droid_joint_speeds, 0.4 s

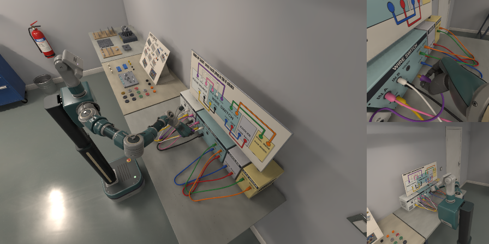R joints 97 65 -111 103 38 -72 149, 622 -379 1024, 60 12 -79, 13 -99 -5, 5, tips 21 32 124, 16 60 126, 7 45 62, -10 43 56, -22 42 51. Torso joints 749. Base. Camera 209 -992 1979, 32 57 -76, 88 -48 1

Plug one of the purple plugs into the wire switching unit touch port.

[-0.20, -0.53, -0.05, -0.95, 0.21, 0.14, -0.10, 1.00, 0.000, 0.000, 0.000, 0.000, 0.000, -0.003, 0.000, 0.000, 0.000, 0.000, 0.000, 0.000, 0.000, 0.000, 0.000, 0.004, 0.000, 0.000, 0.000]
